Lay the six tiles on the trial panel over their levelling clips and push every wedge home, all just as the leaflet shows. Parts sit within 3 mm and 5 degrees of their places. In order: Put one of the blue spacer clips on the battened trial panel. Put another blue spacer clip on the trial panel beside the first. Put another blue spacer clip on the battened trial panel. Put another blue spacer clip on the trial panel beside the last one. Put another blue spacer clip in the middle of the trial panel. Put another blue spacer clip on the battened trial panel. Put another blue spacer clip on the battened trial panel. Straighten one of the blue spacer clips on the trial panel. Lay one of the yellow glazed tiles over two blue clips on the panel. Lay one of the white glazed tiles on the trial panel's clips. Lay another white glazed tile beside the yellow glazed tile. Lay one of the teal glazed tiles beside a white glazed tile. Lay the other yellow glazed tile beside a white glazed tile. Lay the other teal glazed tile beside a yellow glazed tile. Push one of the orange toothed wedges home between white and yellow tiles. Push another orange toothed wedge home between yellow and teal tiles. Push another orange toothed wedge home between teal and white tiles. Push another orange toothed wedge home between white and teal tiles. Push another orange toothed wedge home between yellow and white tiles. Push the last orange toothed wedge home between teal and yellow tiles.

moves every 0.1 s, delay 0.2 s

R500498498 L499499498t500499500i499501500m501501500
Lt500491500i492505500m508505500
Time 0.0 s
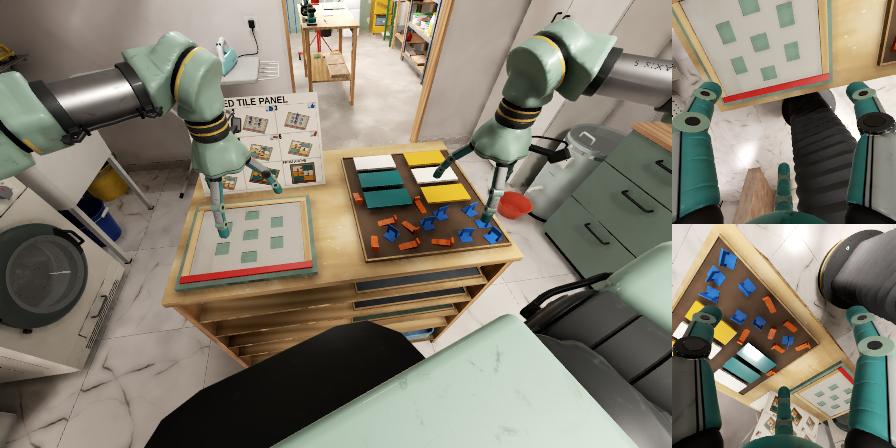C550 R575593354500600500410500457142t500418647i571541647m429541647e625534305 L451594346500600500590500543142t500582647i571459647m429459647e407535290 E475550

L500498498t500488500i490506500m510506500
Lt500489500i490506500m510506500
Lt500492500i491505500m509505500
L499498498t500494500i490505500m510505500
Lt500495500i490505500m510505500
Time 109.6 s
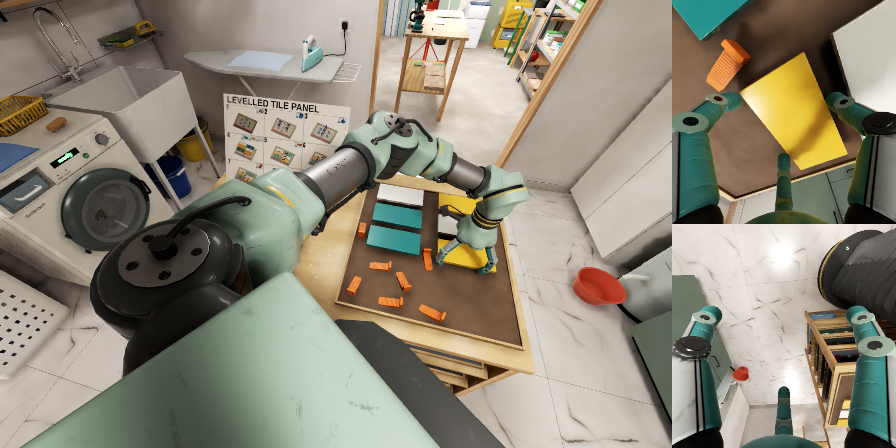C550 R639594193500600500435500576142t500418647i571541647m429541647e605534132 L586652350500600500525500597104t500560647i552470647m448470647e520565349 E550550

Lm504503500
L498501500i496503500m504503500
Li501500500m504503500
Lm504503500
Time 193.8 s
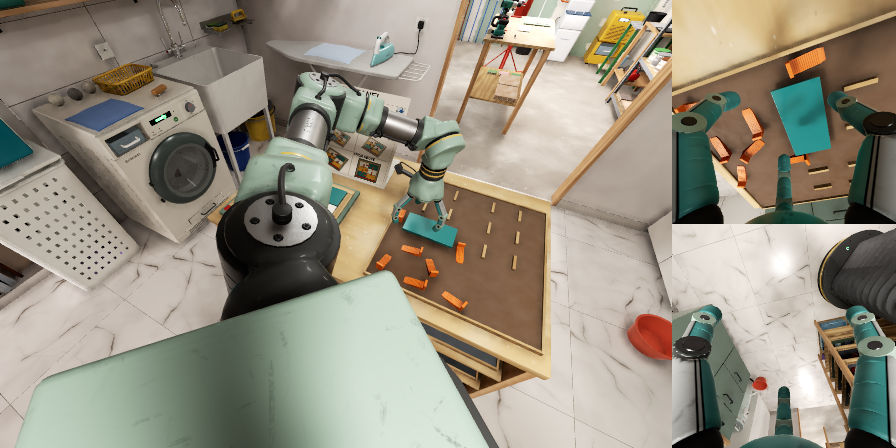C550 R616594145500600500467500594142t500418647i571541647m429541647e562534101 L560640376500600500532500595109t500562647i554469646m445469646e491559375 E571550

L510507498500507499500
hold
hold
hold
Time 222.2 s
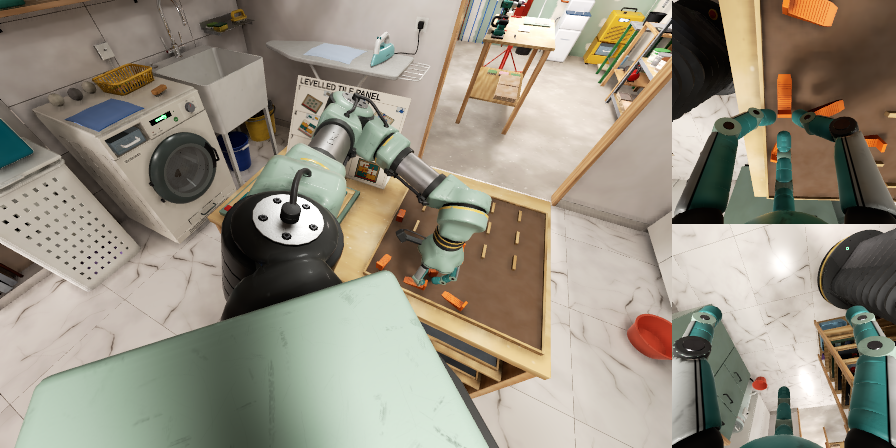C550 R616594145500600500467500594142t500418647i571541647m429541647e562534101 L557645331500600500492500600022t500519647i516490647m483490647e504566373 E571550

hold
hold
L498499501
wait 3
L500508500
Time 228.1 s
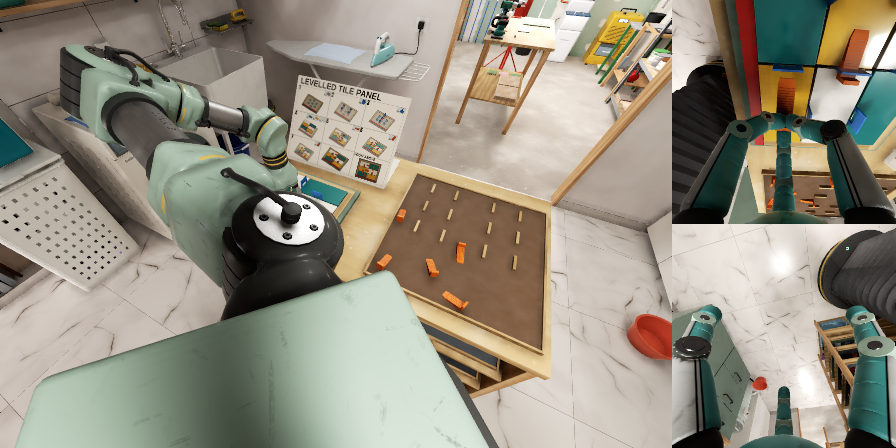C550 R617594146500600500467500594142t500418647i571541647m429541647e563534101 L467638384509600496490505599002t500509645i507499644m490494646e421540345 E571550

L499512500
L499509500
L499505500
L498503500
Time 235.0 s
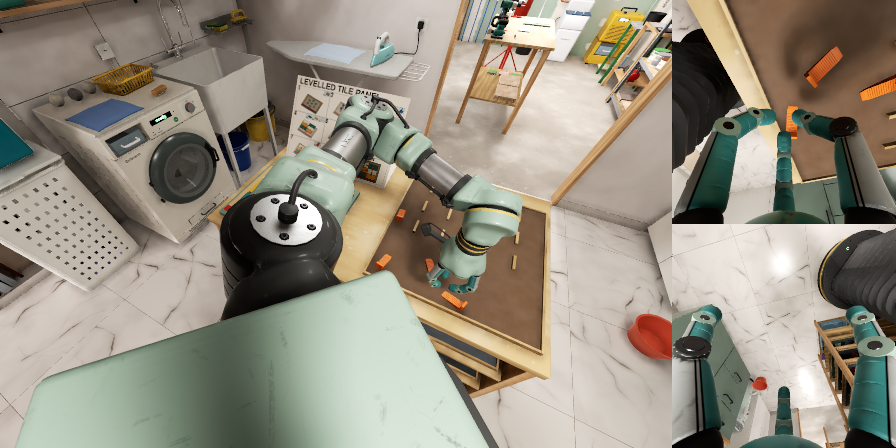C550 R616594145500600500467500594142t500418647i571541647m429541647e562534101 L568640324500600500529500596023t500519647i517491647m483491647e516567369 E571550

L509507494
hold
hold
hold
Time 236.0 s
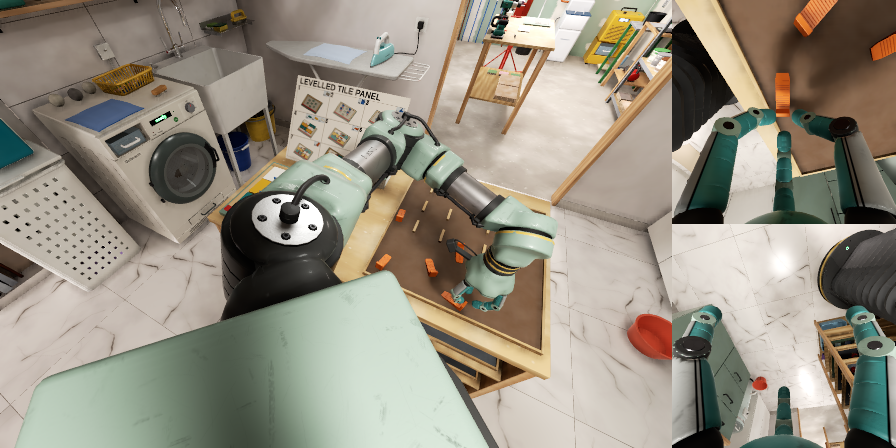C550 R616594145500600500467500594142t500418647i571541647m429541647e562534101 L578645317500600500531500595023t500519647i517491647m483491647e527571364 E571550

L498498502
hold
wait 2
L498509500
L498518499500499500500t500495500i496502500m504502500
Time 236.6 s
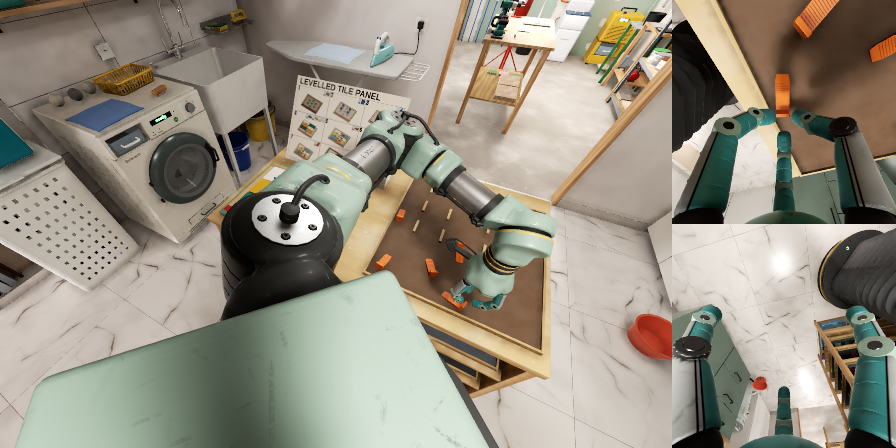C550 R616594145500600500467500594142t500418647i571541647m429541647e562534101 L578645318500600500531500595023t500519647i517491647m483491647e527571364 E571550

L498522499i495503500m505502500
L499517500t500495500m505503500
L499509500t500495500i495503500m505503500
Lt500495500i495503500m505503500
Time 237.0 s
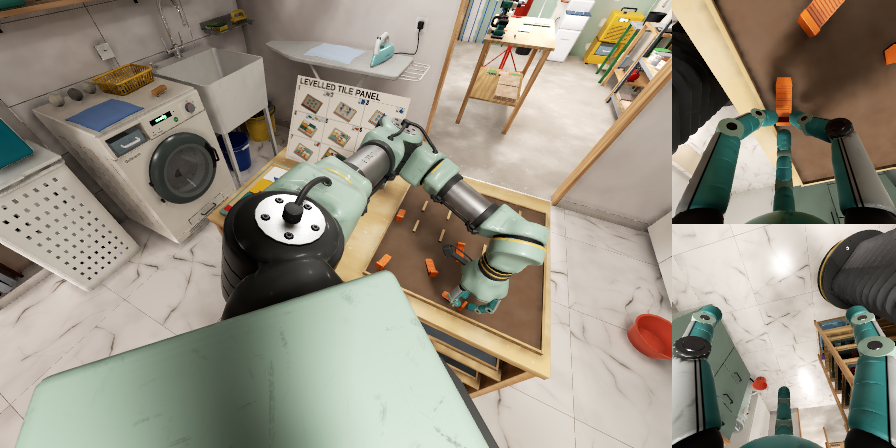C550 R616594145500600500467500594142t500418647i571541647m429541647e562534101 L578651317500600500531500595015t500515647i514492647m486492647e527574363 E571550

Lt500495500i495503500m505503500
Lt500497498i495502497m505503497
Lt500491495i488505493m513507492
L499498501t500486491i482509487m520511485
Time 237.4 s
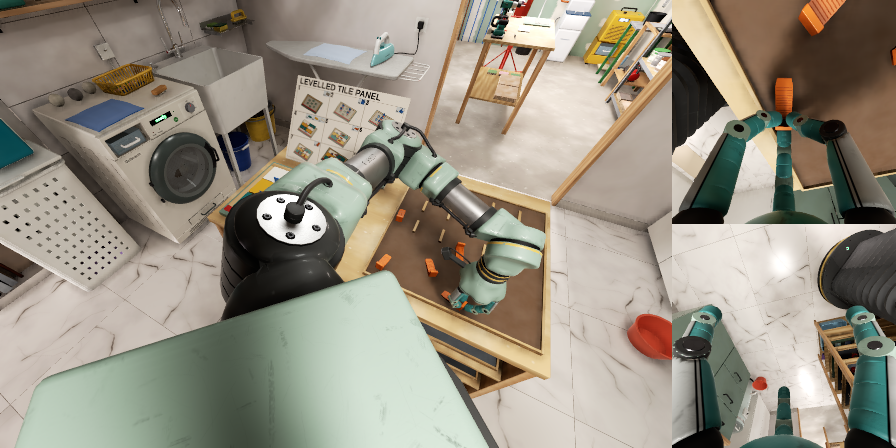C550 R616594145500600500467500594142t500418647i571541647m429541647e562534101 L578652317500600500530500595008t500511648i510495648m489494648e527576363 E571550

L498494502t500485491i482508487m522513484e501495501
L496488504t500486492i483506489m521514484e499489504
L489478510499499500500i483504491m520514486
L482469519499498500500m519515486
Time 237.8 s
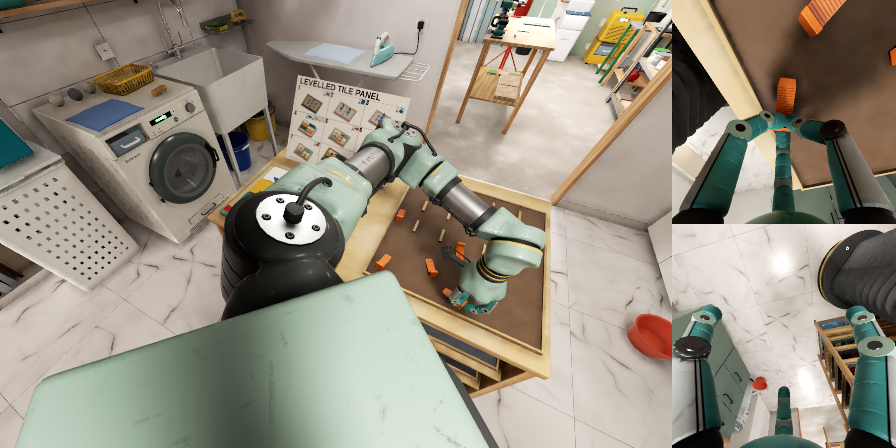C550 R616594145500600500467500594142t500418647i571541647m429541647e561534101 L578651318500600500530500595002t500508645i507499644m491493646e527575363 E571550

L471466531499496499500i483503491
L462469541500495499500
L454478549499494499500
L450487553499494499500
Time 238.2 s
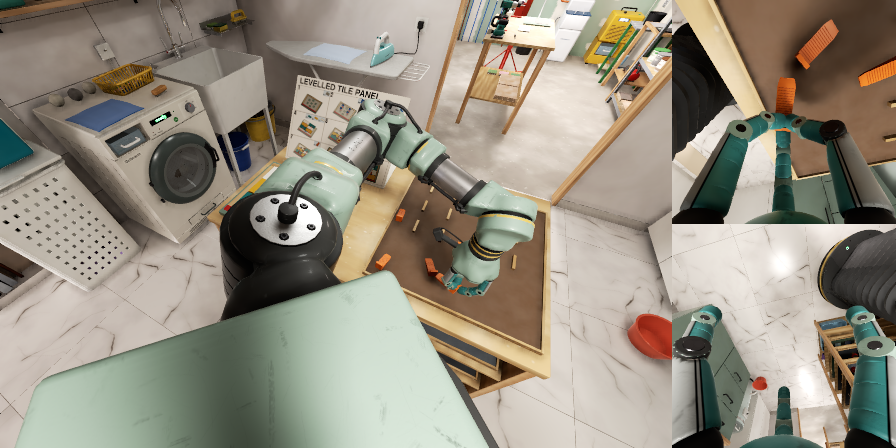C550 R616594146500600500467500594142t500418647i571541647m429541647e561534101 L570641325501600500527500596002t500508645i507499645m491493646e519568368 E571550

L448495555499494499500i483502491m519516486
L448498555499494499500
L449499555499494499500i482501491m519517485
L449499555500494499500
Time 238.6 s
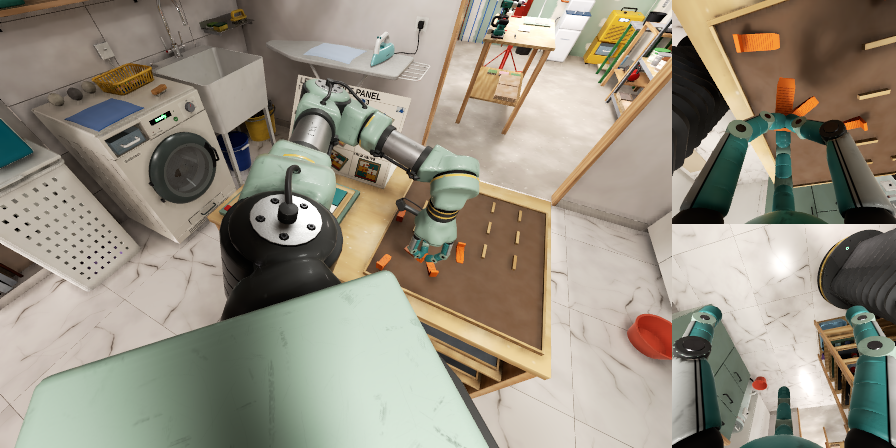C550 R616594145500600500467500594142t500418647i571541647m429541647e562534101 L555637342502600499521501598002t500508645i507499645m491493646e493561375 E571550

L449499554500494499500
L449499554500494499500
L449499554499494499500i483500491
L449499555499494499500
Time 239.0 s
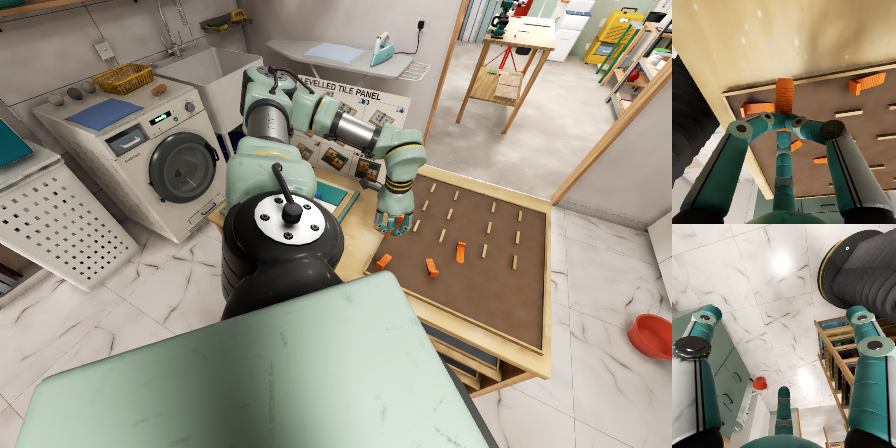C550 R616594145500600500467500594142t500418647i571541647m429541647e562534101 L535636364504600498512502599002t500508645i506499645m490494647e468556373 E571550

L449499555499493499500e465490487
L449499554500493499500e470492488
L449499554500494499500t499487493i483499491m520518484e477497490
L450498554499494499500
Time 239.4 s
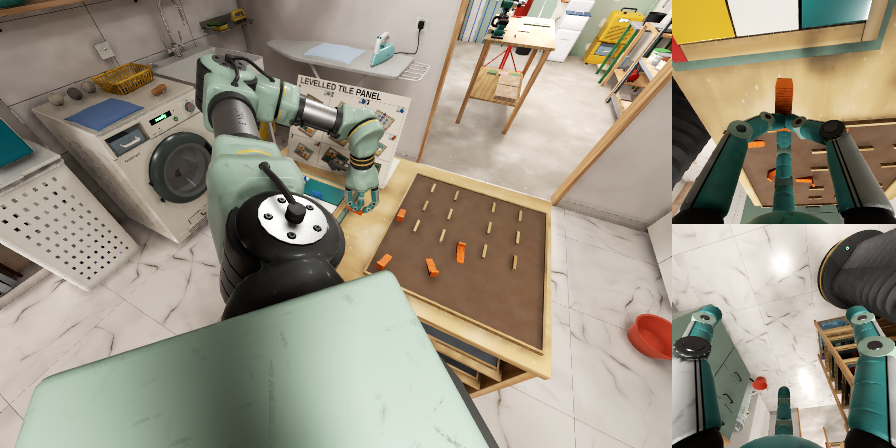C550 R617594145500600500467500594142t500418647i571541647m429541647e562534101 L519636382506600497506503600002t500508645i506498645m490494647e452550368 E571550

L450499554499494499500
L451499552499494499500t499487493i483498492
L456498546500495499500
L463499538500496500500
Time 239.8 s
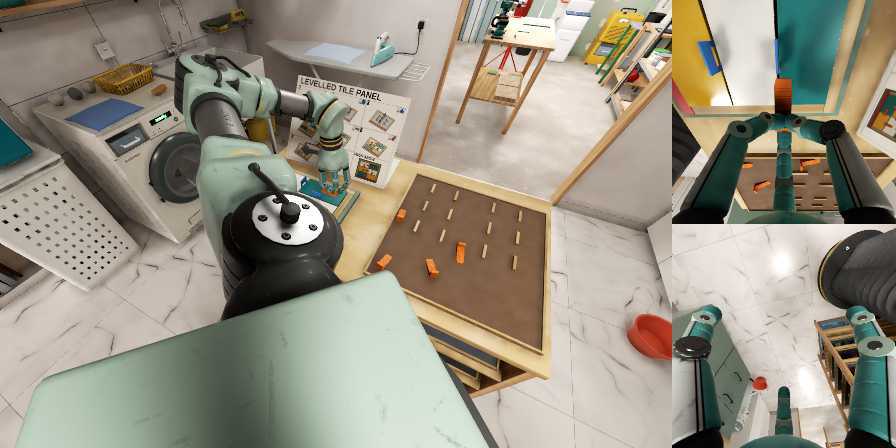C550 R617594145500600500467500594142t500418647i571541647m429541647e563534101 L498637404508600496496505600002t500508645i506498645m489494647e445549365 E571550

L474500527500497500500t500487492i484508488m521512485
L483501518500498500500
L491501508
hold
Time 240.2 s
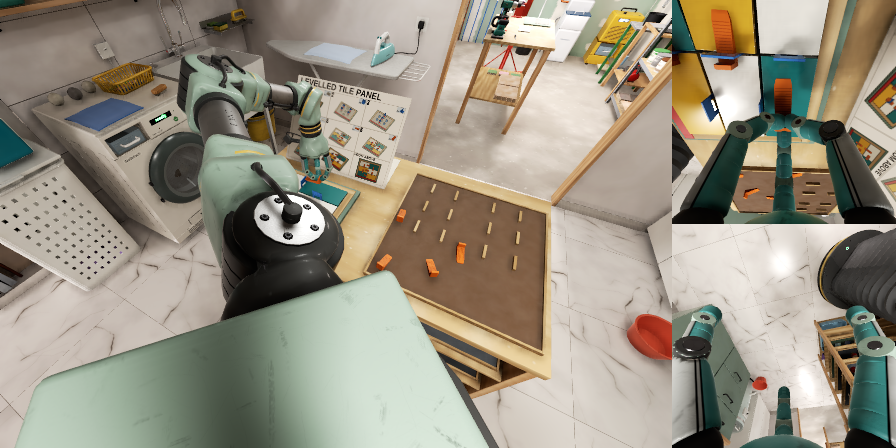C550 R617594145500600500467500594142t500418647i571541647m429541647e563534101 L486637417508600495492506600002t500508645i506498645m489494647e447549366 E571550

L499499499
hold
Li482506489m519514486
hold
hold
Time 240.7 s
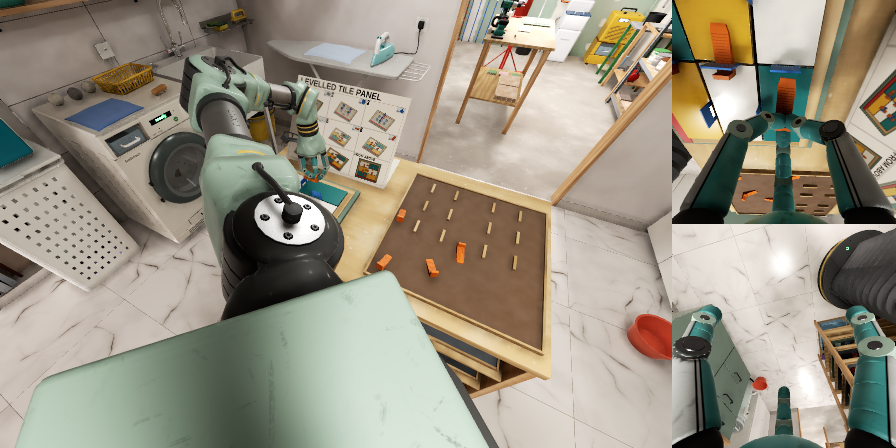C550 R617594145500600500467500594142t500418647i571541647m429541647e563534101 L484638419509600495491506599002t500508645i507499644m491493646e448549366 E571550

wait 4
L500499498t500486492i482505489m519515486
hold
hold
hold
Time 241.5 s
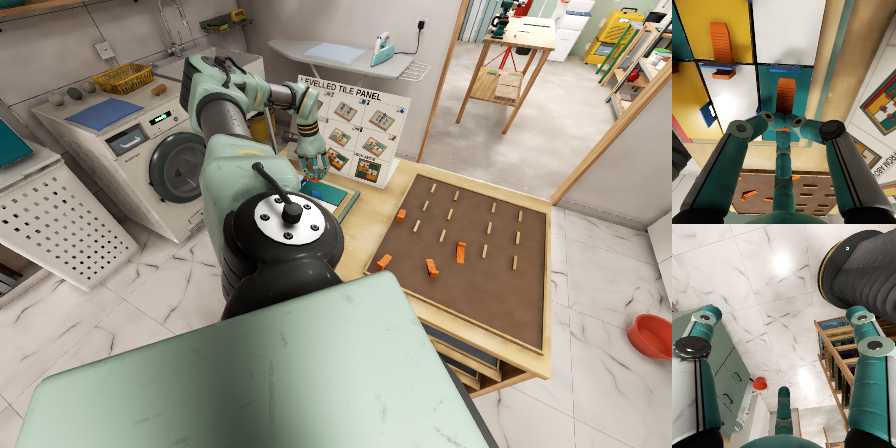C550 R617594145500600500467500594142t500418647i571541647m429541647e563534101 L485638419509600495491505599002t500508645i507499644m490494646e448549366 E571550

L500505498500497500500
L501511498500495499500
L501515498
L500515499500498500500i482504489m518516486
L499512500
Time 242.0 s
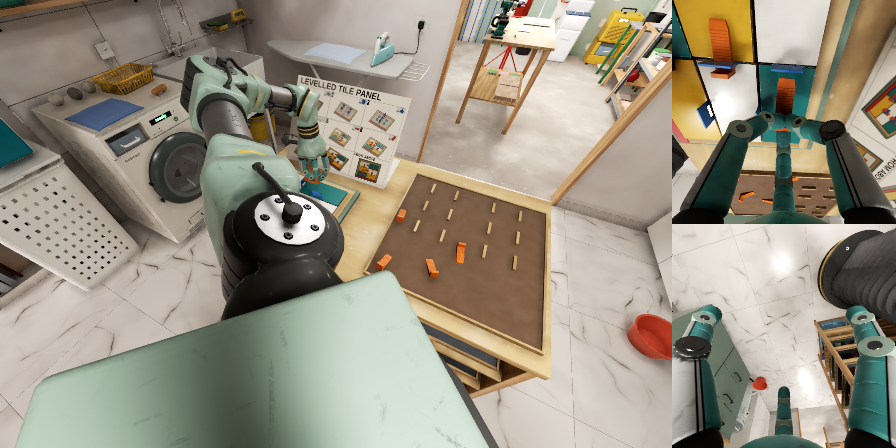C550 R617594145500600500467500594142t500418647i571541647m429541647e563534101 L485640419509599495488506599002t500508645i507499644m490494647e448550366 E571550

L498508500
L498504499
L498502499
hold
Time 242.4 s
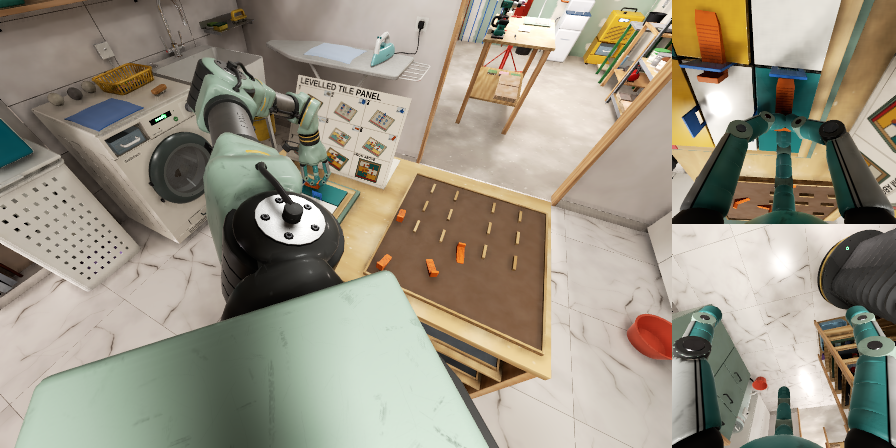C550 R617594145500600500467500594142t500418647i571541647m429541647e562534101 L485645419509599495486506599002t500508645i506499644m490494647e450551367 E571550

L497499500
L496499501
L493499502
L491500503i481503489m518516486
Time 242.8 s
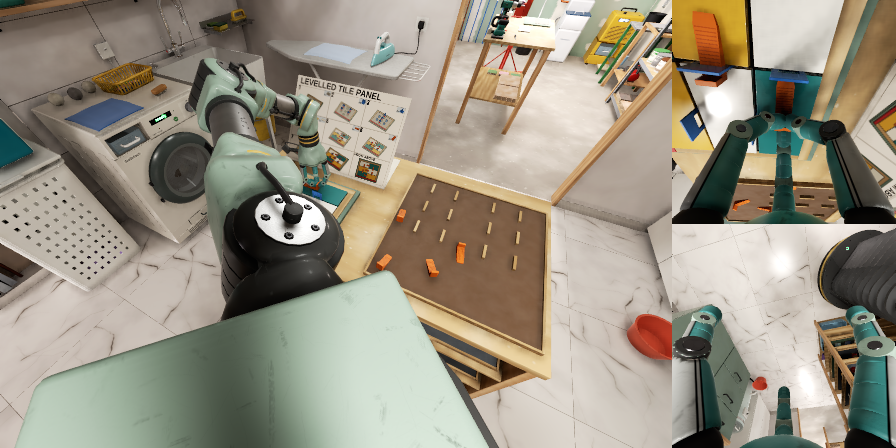C550 R617594145500600500467500594142t500418647i571541647m429541647e562534101 L485646419509599496486506599002t500508645i506499644m490494647e451551368 E571550

L490501504501500501500
L489502505501500502500
L490501504501500502500
L491501503501500502500
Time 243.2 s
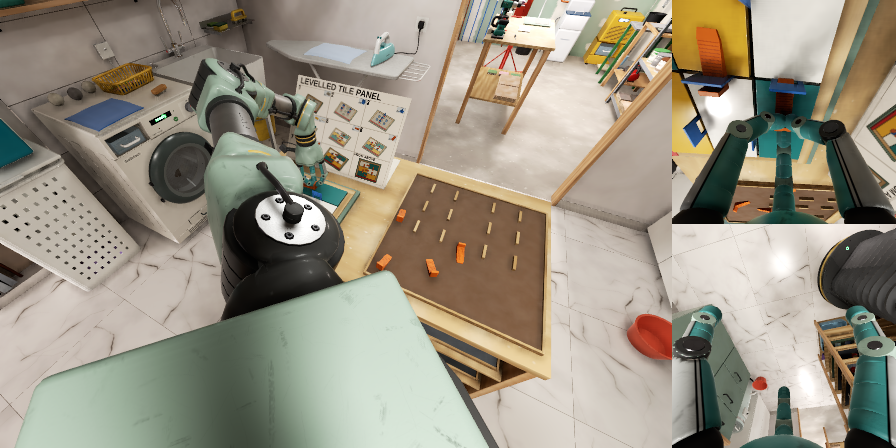C550 R617594145500600500467500594142t500418647i571541647m429541647e562534101 L482646420509600496486505599002t500508645i506499644m490494647e451552368 E571550

L493500502t500490494i487504492m515512490
Lt500496498i495501497m505505497
L498499500501501501500t500501500i501500500m499500500
L499497499502505503500t500502500i502499500m498499500
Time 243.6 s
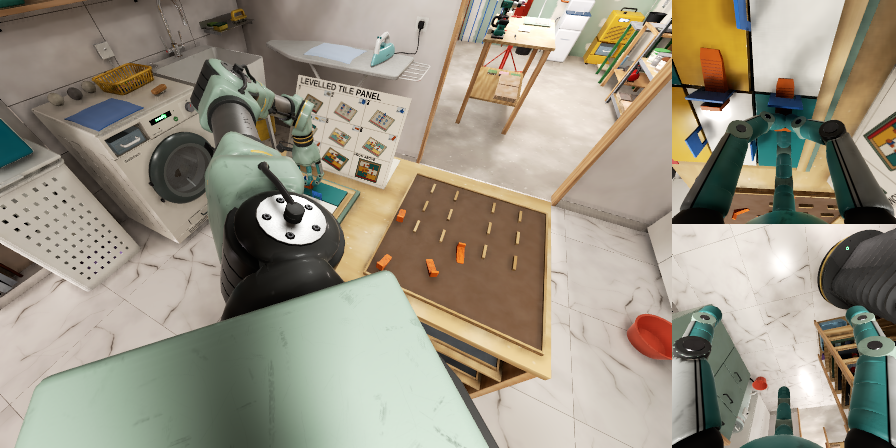C550 R617594145500600500467500594142t500418647i571541647m429541647e562534101 L479647422506600497486504599002t500508645i506499644m490494647e452552368 E571550

L500496499503510506500t500503500i503498500m498499500
L500496499503509505500t500504500i503497500m497498500
L500497499t500513500i512491501m490494499
Lt500521501i518487502m484491500
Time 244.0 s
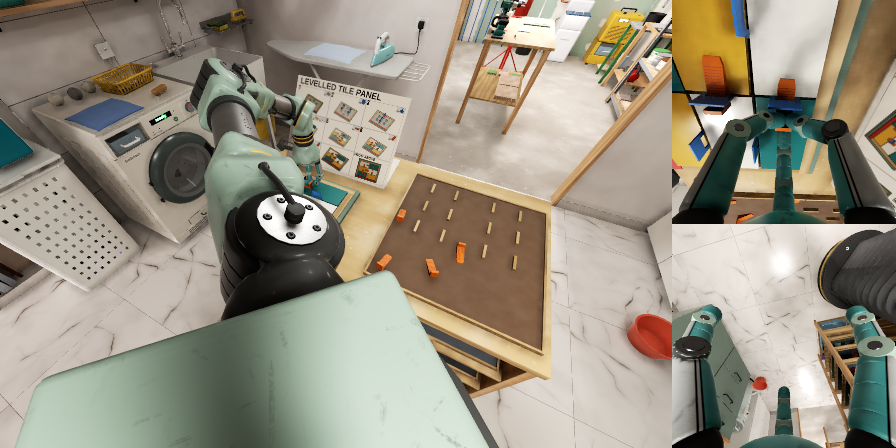C550 R617594145500600500467500594142t500418647i571541647m429541647e563534101 L478647422503600499492502600007t500511646i509498645m487492647e451551368 E571550

Li517489502m486492500
Li511492501m491495500
Lt500504500
Li502498500
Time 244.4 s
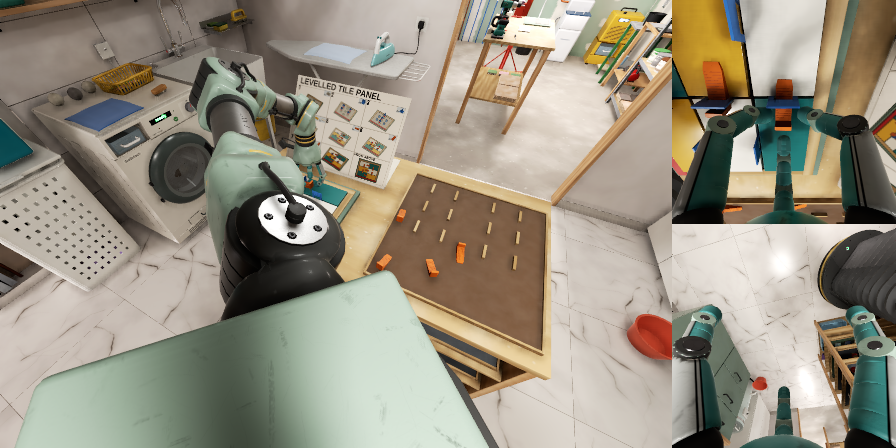C550 R617594145500600500467500594142t500418647i571541647m429541647e562534101 L478646422500600500496500600041t500529647i523487646m475485647e451551368 E571550

L499499500
L493500502
L487501505
L483503507
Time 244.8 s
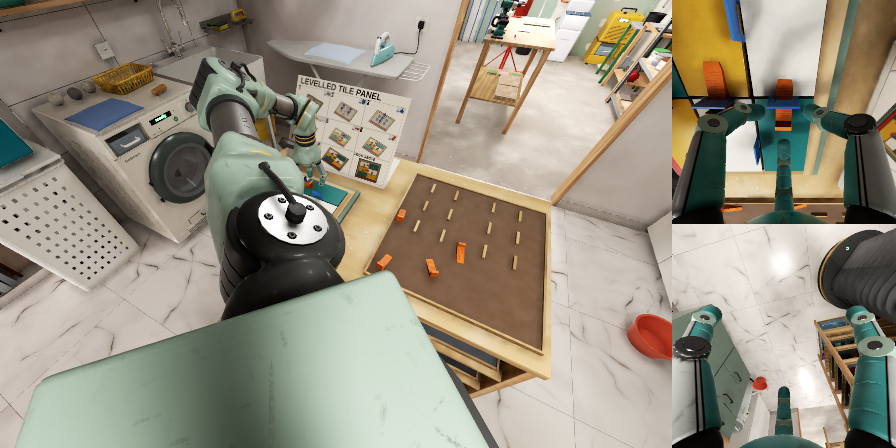C550 R617594145500600500467500594142t500418647i571541647m429541647e563534101 L478646422500600500496500600050t500533647i528483647m471483647e451551368 E571550

L483503508
L486502507
L490500505
L494499502
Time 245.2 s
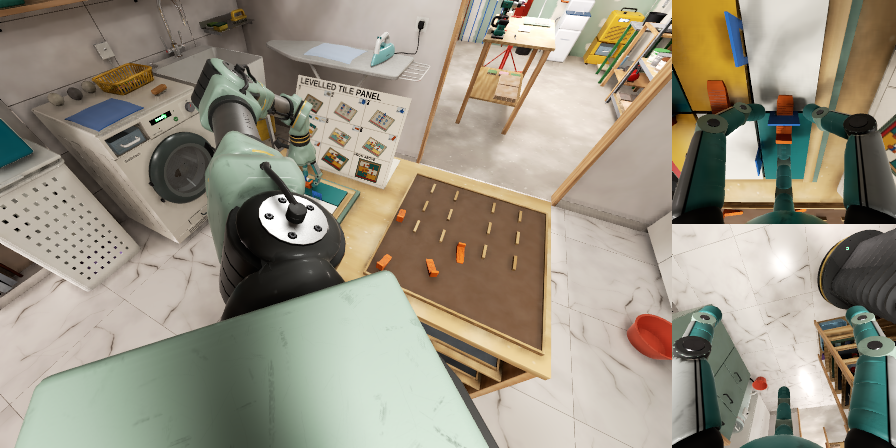C550 R617594145500600500467500594142t500418647i571541647m429541647e563534101 L473648425500600500496500600051t500533647i528483647m471483647e452552368 E571550

hold
hold
L498498499
hold
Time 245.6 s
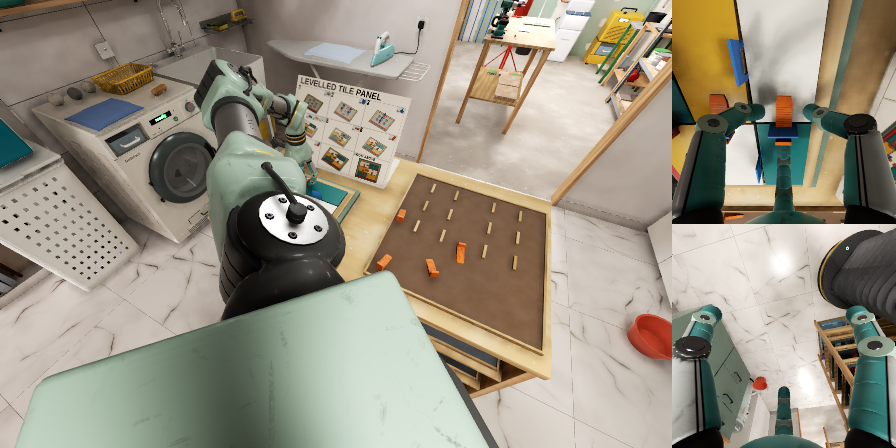C550 R617594145500600500467500594142t500418647i571541647m429541647e563534101 L471648426500600500496500600051t500533647i528483647m471483647e453552368 E571550

hold
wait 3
L501495499
L502491498e496500498
L502488498e494498497
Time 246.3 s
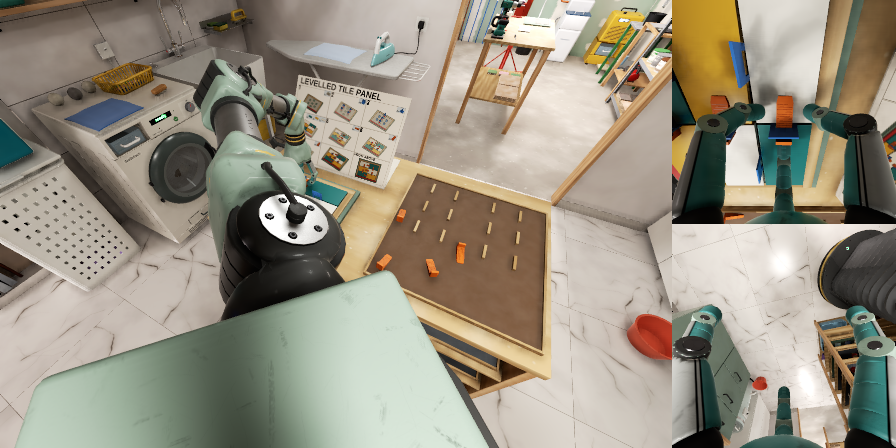C550 R617594145500600500467500594142t500418647i571541647m429541647e563534101 L470648426500600500496500600051t500533647i528483647m471483647e453552368 E571550

L504486497500502500500t500496500i496502500m504502500e492498498
L512483493500507500500t500488500i490506500m510506500e492496496
L525481487500514500500t500488500i490506500m510506500
L540486479500522500500t500499499i498502499m502501499
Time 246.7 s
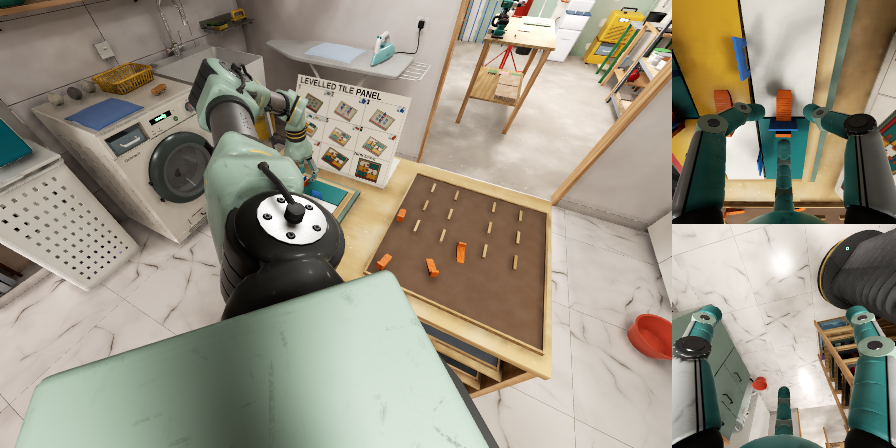C550 R617594145500600500467500594142t500418647i571541647m429541647e562534101 L471644426500600500496500600050t500533647i528484647m471483647e451551367 E571550

L552491474500528500500t500496498i493504497m507504497
L562496470500534500500t500499500i499501500m501501500
L567498467500536500500t500494500i495503499m505503499
L569499466500537500500t500493499i493504498m507504498
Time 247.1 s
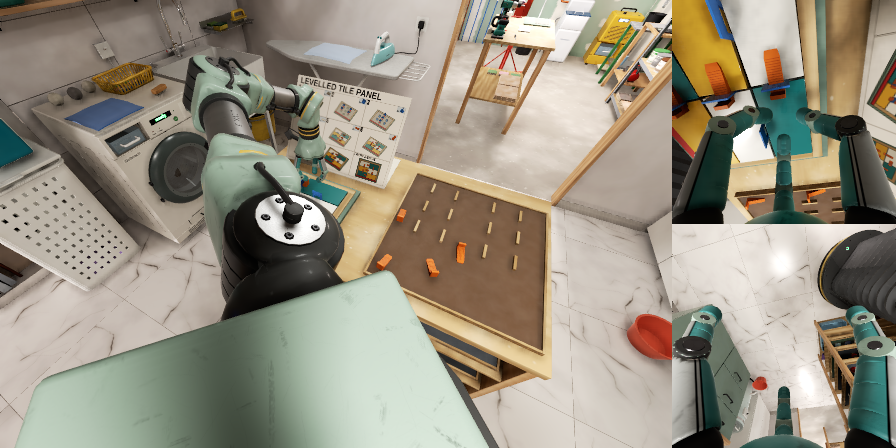C550 R617594145500600500467500594142t500418647i571541647m429541647e563534101 L481640421500600500515500599032t500524646i521488646m479488646e449550367 E571550

L569499466500537500500t500492497i490506496m510506496
L569499466500538500500t500501501i501499501m499499501
L569499466499538500500t500499500i499500500m501500500
L569499466499538500500t500504502i506497503m495497503
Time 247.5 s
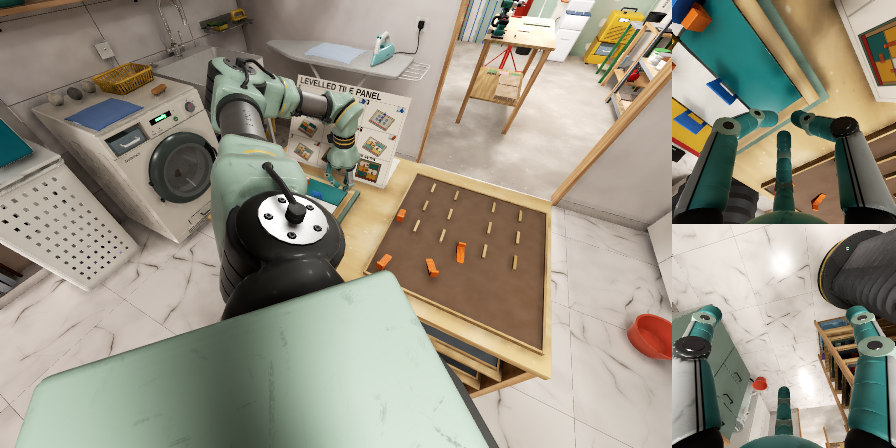C550 R617594145500600500467500594142t500418647i571541647m429541647e562534101 L506639410500600500557500582018t500518645i514492645m485491645e457552370 E571550

L567500468500536499500t500502501e549511510
L560504471500533499500e547511506
L551508475500528499500e545509504
L535512481500520500500
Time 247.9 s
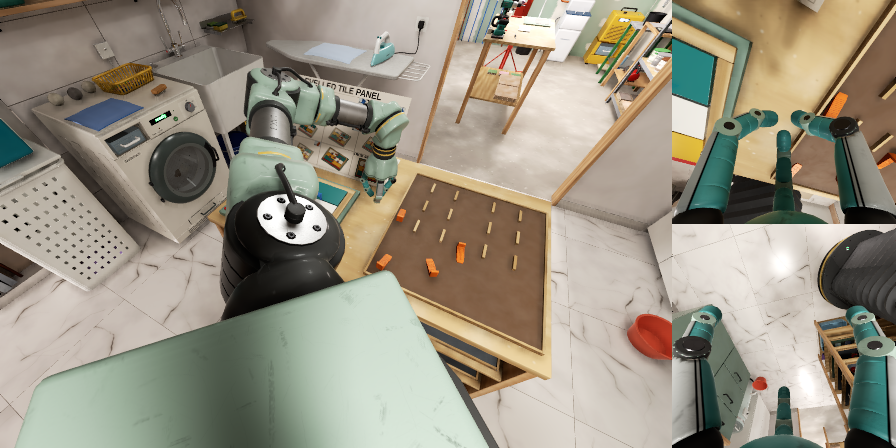C550 R617594145500600500467500594142t500418647i571541647m429541647e562534101 L531640398499600500589501546018t500518646i514492645m485491645e472557374 E571550

L522511488500513500500
L510506495
hold
L500499499
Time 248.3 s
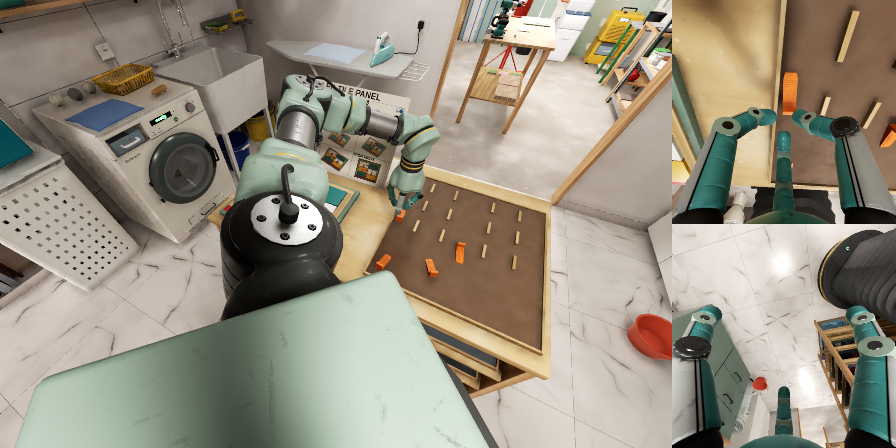C550 R616594145500600500467500594142t500418647i571541647m429541647e562534101 L549643389500600500599500514022t500519646i517491646m484490646e485560375 E571550

hold
hold
hold
hold
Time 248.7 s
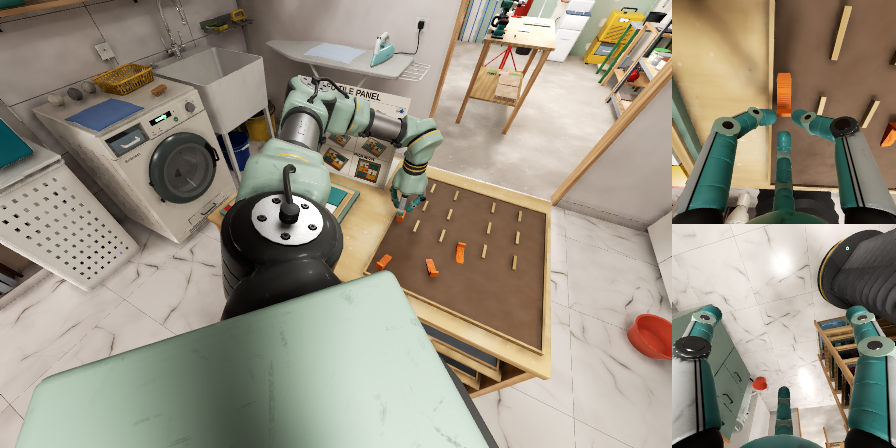C550 R616594145500600500467500594142t500418647i571541647m429541647e562534101 L551645388500600500599500511022t500519646i517491646m484490646e486561375 E571550

hold
hold
L498498500
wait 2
L499499500
hold
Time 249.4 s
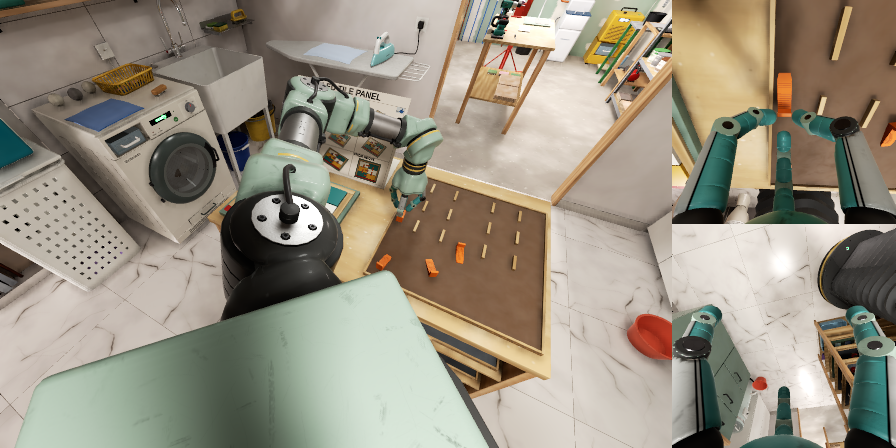C550 R616594145500600500467500594142t500418647i571541647m429541647e562534101 L551645389500600500599500511022t500519646i517491646m484490646e486561375 E571550

hold
L499508499
L499517499500499500500t500496500i497501500m503502500
L499521499i496502500
L499516500t500495500m504502500
L499508499t500495500i496502500m504502500
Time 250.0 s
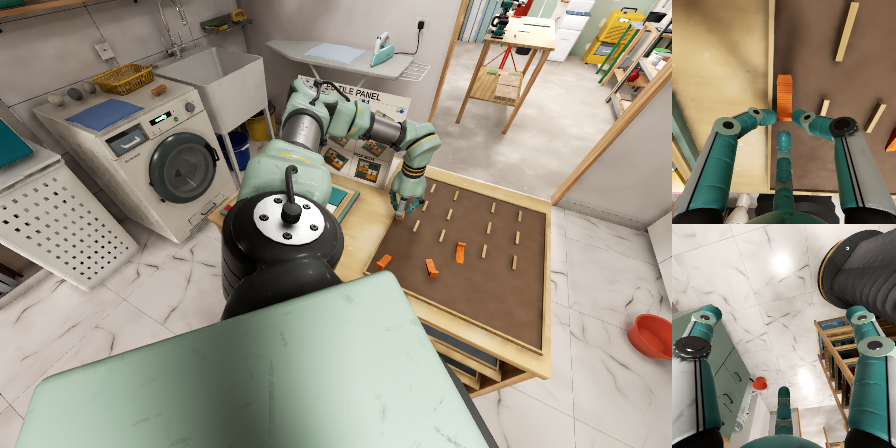C550 R616594145500600500467500594142t500418647i571541647m429541647e562534101 L551648389500600500599500511022t500519646i517491646m484490646e487562375 E571550

L499503499t500496500i496502500m504502500
Lt500495500i496502500m504502500
Lt500497500i496502500m500501500
Lt500497498i496502497m505503497
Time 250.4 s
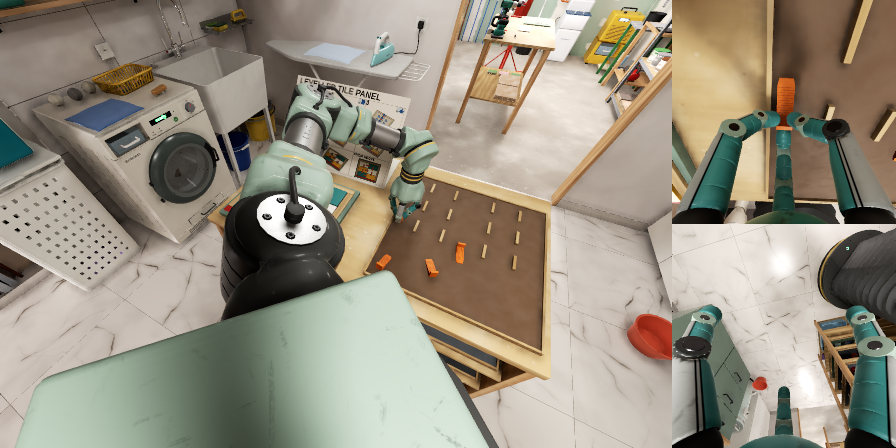C550 R616594145500600500467500594142t500418647i571541647m429541647e562534100 L551652388500600500599500512011t500513646i512493646m488493647e488563375 E571550

L499498500t500492495i488506493m513508492
L498494500t500487492i482510488m520512487
L495487501t500487492i483508489m520512486
L485476501t500492496i491501496m515509491
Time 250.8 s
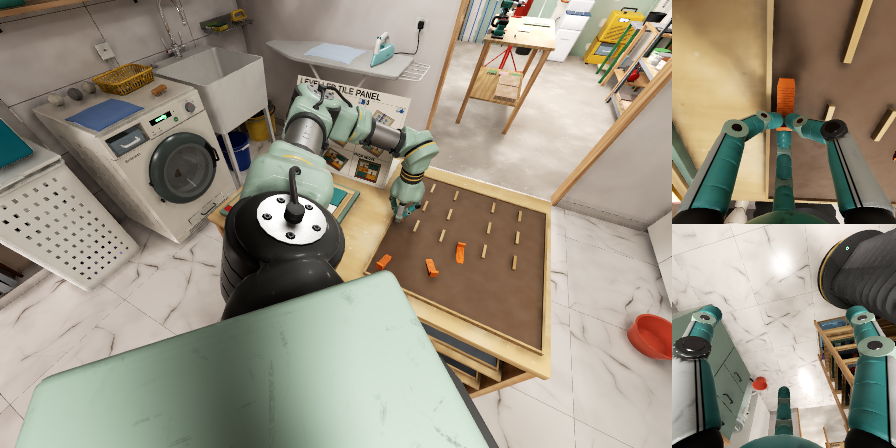C550 R616594145500600500467500594142t500418647i571541647m429541647e562534101 L551652389500600500599500512004t500509645i508497645m489494646e488563375 E571550

L473468502498500500500
L456464505497500501500i491500496m514510491
L443467506496500502500i491500496
L432477507495500503500t500491495i489500494m516512489
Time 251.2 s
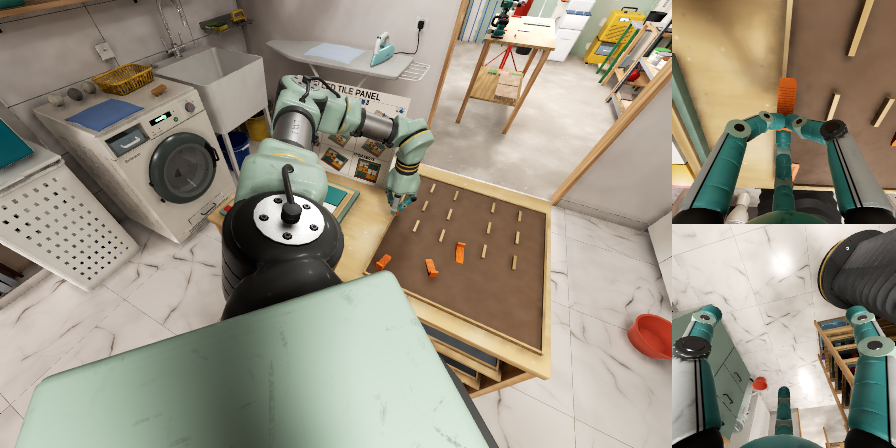C550 R616594145500600500467500594142t500418647i571541647m429541647e562534100 L544644389500600499599500512003t500509645i507498644m490493646e482560375 E571550

L427487508495501503500t500489494i487501493m518513487
L424495509495501503500t500488493i485502492m520514486
L424498508495501503500t500492496i490498496m514511490e454488485
L425499508494501503500e458491484
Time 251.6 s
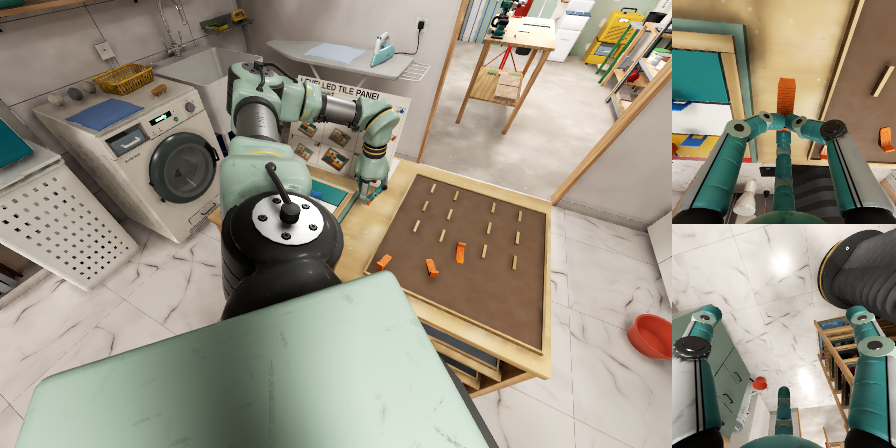C550 R616594145500600500467500594142t500418647i571541647m429541647e562534101 L520636392497600493599504511003t500508645i507498644m490494646e463554372 E571550

L427499508495501503500m514512490
L435498507495501502500
L444499505496500502500
L460500504t499493496i491497496m515512489
